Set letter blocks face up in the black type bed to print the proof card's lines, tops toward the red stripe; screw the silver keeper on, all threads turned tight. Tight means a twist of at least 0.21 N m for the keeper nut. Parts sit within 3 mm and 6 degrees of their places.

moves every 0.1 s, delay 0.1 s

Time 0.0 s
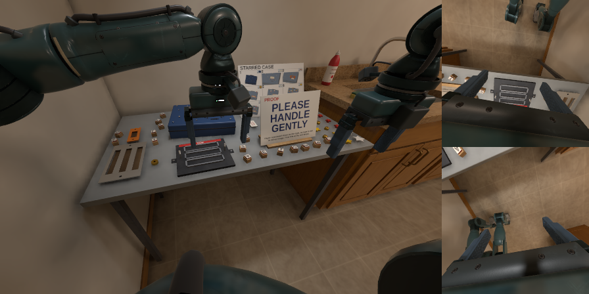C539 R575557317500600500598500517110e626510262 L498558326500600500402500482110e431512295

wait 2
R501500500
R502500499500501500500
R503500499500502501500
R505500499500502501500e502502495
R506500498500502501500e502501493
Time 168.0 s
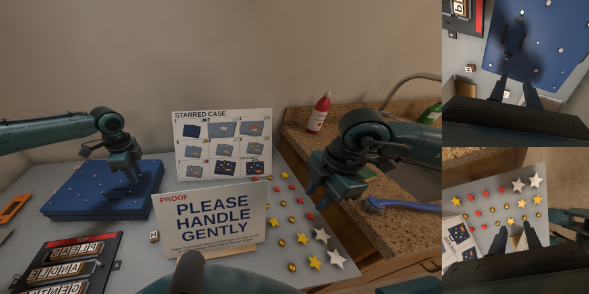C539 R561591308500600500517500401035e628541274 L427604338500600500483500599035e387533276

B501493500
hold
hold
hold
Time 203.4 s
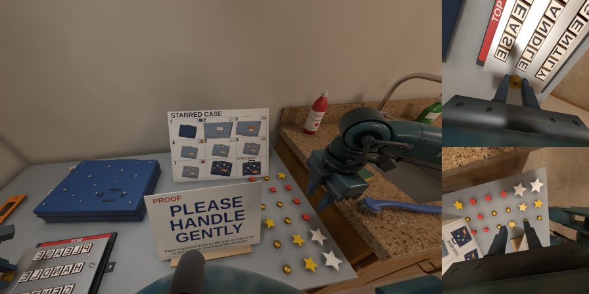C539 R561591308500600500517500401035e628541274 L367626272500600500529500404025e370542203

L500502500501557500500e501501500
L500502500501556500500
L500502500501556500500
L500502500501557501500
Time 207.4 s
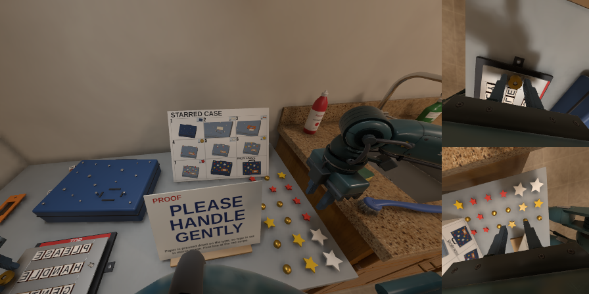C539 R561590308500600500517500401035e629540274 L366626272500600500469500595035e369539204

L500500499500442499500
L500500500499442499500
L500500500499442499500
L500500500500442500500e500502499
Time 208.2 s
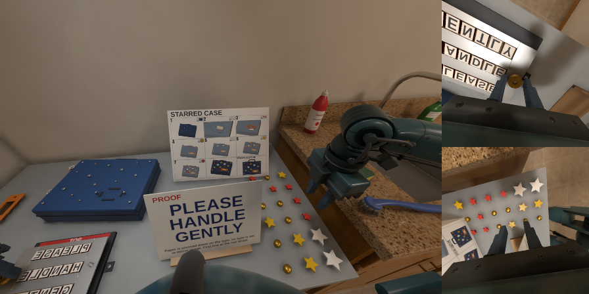C539 R561589308500600500517500401035e629540274 L366625272500600500417500444035e369539204

L500500500500442500500
Re500500501 L500500500500442500500e500503498
L500500500500442499500
L500500500500442499500
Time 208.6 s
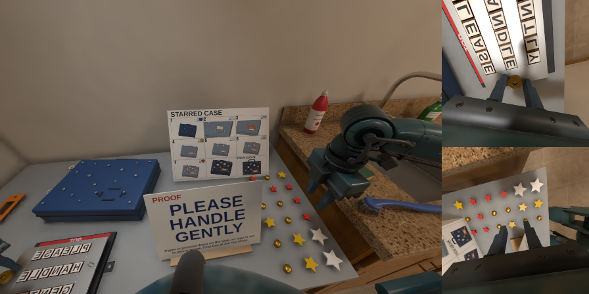C539 R561589308500600500517500401035e628540274 L366625272500600500490500401035e370539203

L500500500499442499500
L500499501499446500500
L500500501500467500500
L500500500500488500500
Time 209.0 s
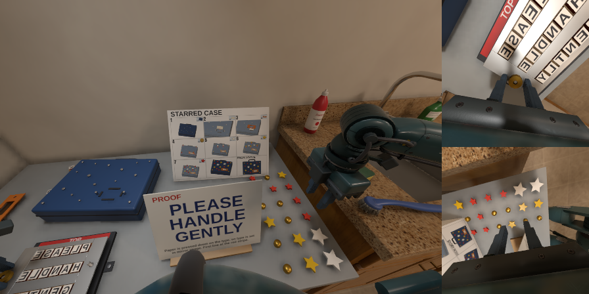C539 R561589308500600500517500401035e629540274 L366624272500600500564500424035e369539204

L500500499500498500500
hold
L500500500500501500479
hold
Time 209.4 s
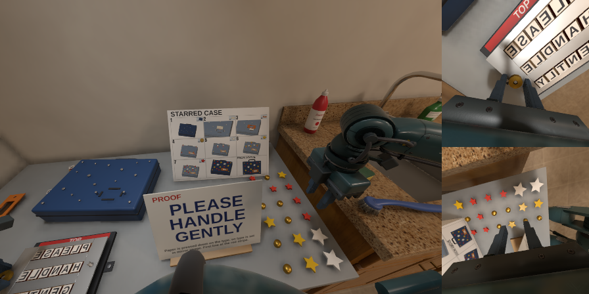C539 R561589308500600500517500401035e629540274 L366624272500600500568500426035e370539203

hold
hold
L500500500500504500500
L500500500500523500500
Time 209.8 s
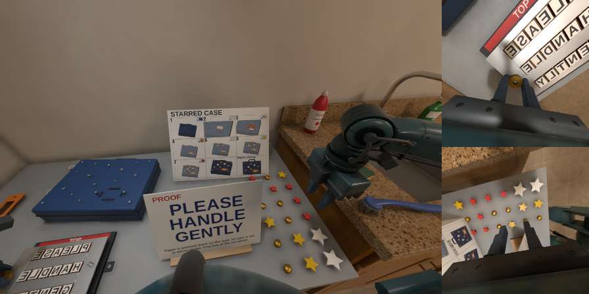C539 R561589308500600500517500401035e629540274 L366624272500600500567500426026e370539204

L500500500501543500500
L500500500501553500500
L500500500501555501500
L500500500501555501500
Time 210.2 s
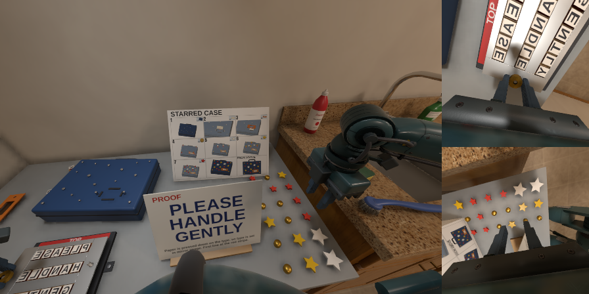C539 R561589308500600500517500401035e629540274 L366624272501600500520500402026e370538204

L500500500501555501500
L500500500501555500500
L500500500501555500500
L500500500500555500500
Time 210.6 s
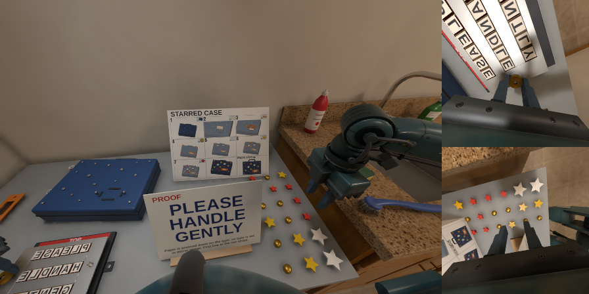C539 R561589308500600500517500401035e629540274 L366624272500600500441500419026e369538204

L500500500500554500500
L500500500501555500500
L500500500501555500500
L500500500501555501500
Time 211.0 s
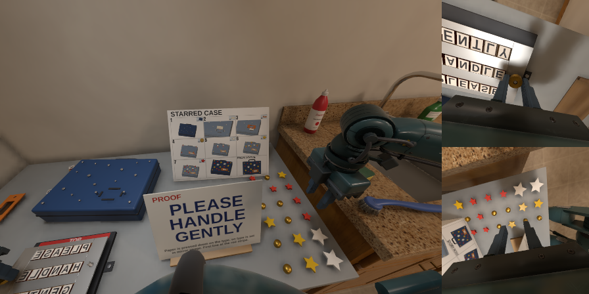C539 R561589308500600500517500401035e629540274 L366624272500600500401500489026e369537204

L500500500500555501500
L500500500500555501500
L500500500501555501500
L500500500501555501500
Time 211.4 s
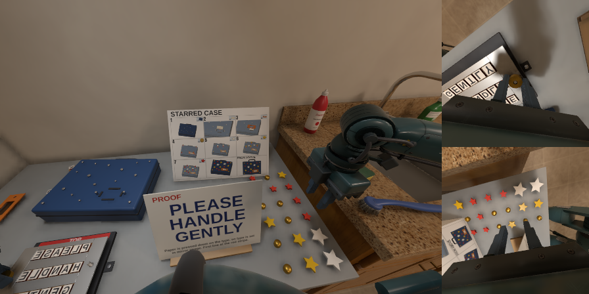C539 R561589308500600500517500401035e629540274 L367624272500600500424500566026e369537205

L500500500501555501500
L500500500501555501500
L500500500501555500500
L500500500501555500500
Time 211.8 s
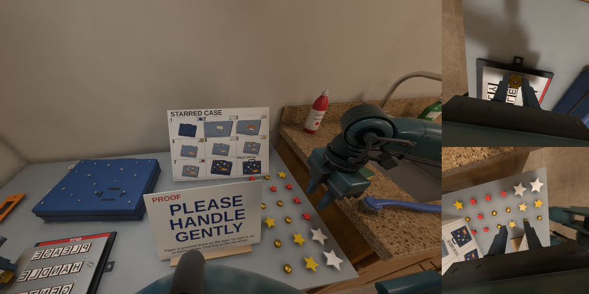C539 R561589308500600500517500401035e629540274 L367625272500600499497501600026e369537205

L500500500501555500500
L500500500501555500500
L500500500501553500500
L500500501501547500500
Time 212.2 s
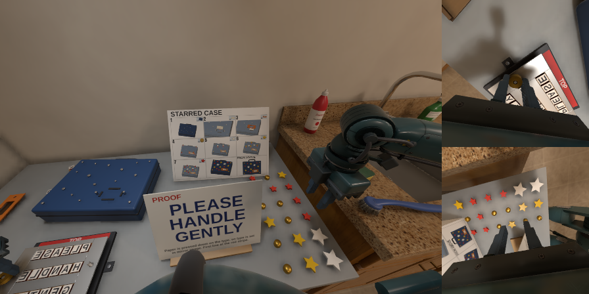C539 R561589308500600500517500401035e629540274 L366625272500600499572501570026e369536205

L500500501501537500500
L500500501501521500500
hold
hold
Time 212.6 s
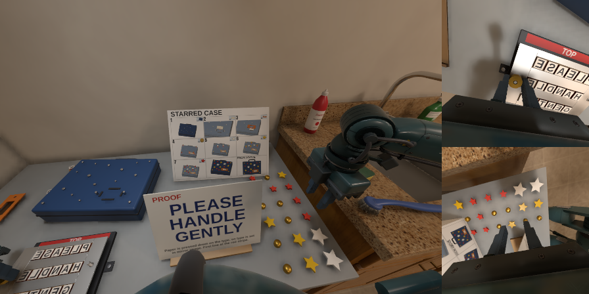C539 R561589308500600500517500401035e629540274 L366625272499600500597501523026e369536205

hold
L500500501501500500510
L500500501501500500509
L500500500
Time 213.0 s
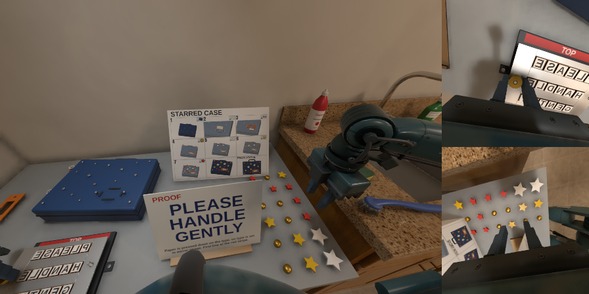C539 R561589308500600500517500401035e629540274 L366625272499600500598501522035e369536205

hold
L500500499500487499500
L500500500499464499500
L500500500499448500500
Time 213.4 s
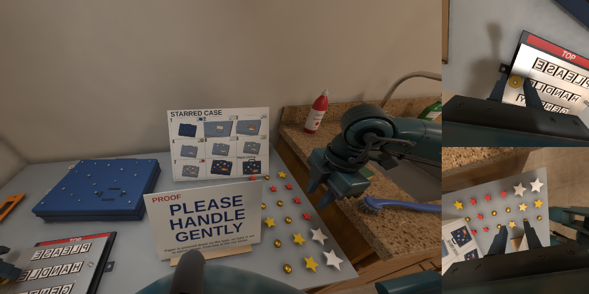C539 R561589308500600500517500401035e629540274 L366625272500600501593500536035e369535205

L500501500500443500500
L500500500500442499500
L500500500500442499500
L500500500499442500500
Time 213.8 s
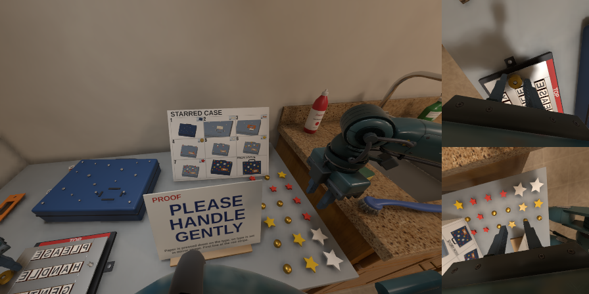C539 R561589308500600500517500401035e629540274 L366625272500600500534500594035e369535205

L500500500499442500500
L500500500500442499500
L500500500500442499500
L500500500499442499500e500502499
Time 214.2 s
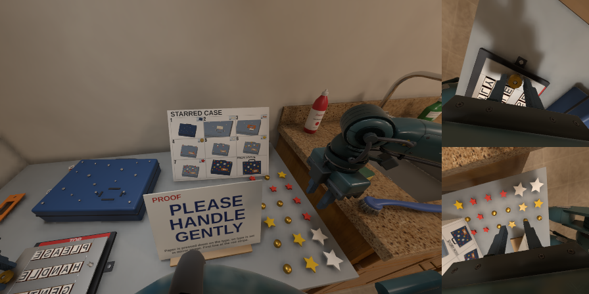C539 R561589308500600500517500401035e629540274 L366625272500600500441500580035e369535205

L500500500499442500500
L500500500500442500500
L500500500500442500500
L500500500500443499500
